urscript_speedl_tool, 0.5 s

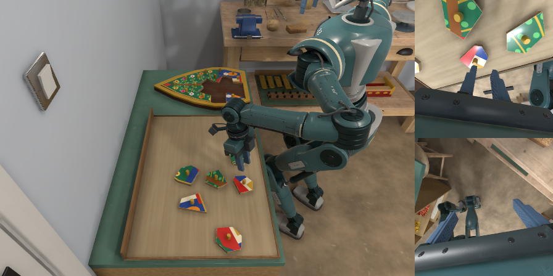R 494 511 1410, 0 100 0, 69 0 73, 110. L 122 714 592, 21 97 -15, 59 -1 80, 28. Base. Camera 801, 0 71 71, 100 0 0

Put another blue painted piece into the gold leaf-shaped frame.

speedl(in_tool([0.000, 0.000, 0.000, 0.00, 0.00, 0.00]), a=5) # right
rq_move(0) # right
speedl(in_tool([-0.046, -0.034, 0.016, 0.00, 0.00, 0.00]), a=5) # left
rq_move(190) # left
set_base([0.000, 0.000, 0.000])
